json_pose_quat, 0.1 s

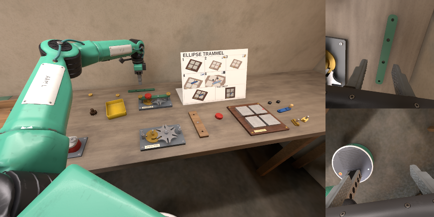R 341 -449 1261, 0 0 -100, 0 -100 0, 110. L 732 466 935, -2 0 -100, 85 53 -2, 46. Base. Head 24 41. Camera 131 34 1334, 68 31 -66, 41 -91 0
{"right": {"position": [0.341, -0.449, 1.261], "rotation": [0.001, -1.000, 0.000, 0.001], "gripper": 0.110}, "left": {"position": [0.732, 0.466, 0.935], "rotation": [0.008, -0.483, -0.875, 0.007], "gripper": 0.046}, "base": [0.000, 0.000, 0.000], "head": [0.421, 0.721]}

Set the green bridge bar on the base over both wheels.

{"left": {"position": [0.740, 0.474, 0.910], "rotation": [0.007, -0.488, -0.873, 0.003]}, "head": [0.420, 0.721]}
